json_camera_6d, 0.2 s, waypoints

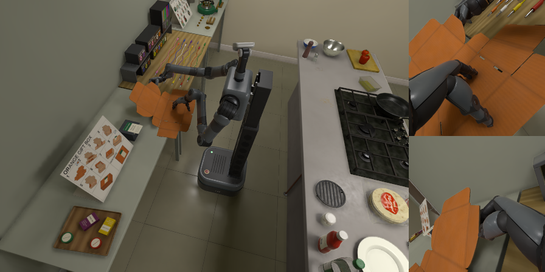R -417 -377 1820, -9 93 -36, -98 -14 -14, 0, tips 15 45 122, 24 51 125, 6 51 124, -13 52 121. L -177 -225 1804, -6 63 77, 93 31 -18, 96, tips 17 13 122, 29 -106 123, 6 -108 125, -18 -107 121. Base. Camera 2161, 7 -62 -78
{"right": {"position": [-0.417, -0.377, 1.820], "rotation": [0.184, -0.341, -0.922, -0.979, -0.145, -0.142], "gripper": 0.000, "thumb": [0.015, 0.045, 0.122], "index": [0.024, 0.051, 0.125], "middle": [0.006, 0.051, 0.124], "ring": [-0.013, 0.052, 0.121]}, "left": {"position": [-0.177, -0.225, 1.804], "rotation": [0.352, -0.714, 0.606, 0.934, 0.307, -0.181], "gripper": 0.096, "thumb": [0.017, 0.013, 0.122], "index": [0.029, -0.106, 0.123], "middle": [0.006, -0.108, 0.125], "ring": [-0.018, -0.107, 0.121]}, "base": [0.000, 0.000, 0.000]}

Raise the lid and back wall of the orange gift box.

{"right": {"position": [-0.415, -0.378, 1.814], "rotation": [0.204, -0.329, -0.922, -0.978, -0.118, -0.175], "gripper": 0.000, "thumb": [0.021, 0.071, 0.109], "index": [0.023, 0.034, 0.116], "middle": [0.006, 0.043, 0.120], "ring": [-0.013, 0.052, 0.121]}, "left": {"position": [-0.174, -0.217, 1.812], "rotation": [0.355, -0.714, 0.604, 0.935, 0.278, -0.220], "gripper": 0.088, "thumb": [0.017, 0.013, 0.122], "index": [0.029, -0.106, 0.123], "middle": [0.006, -0.093, 0.127], "ring": [-0.018, -0.107, 0.121]}, "base": [0.000, 0.000, 0.000]}
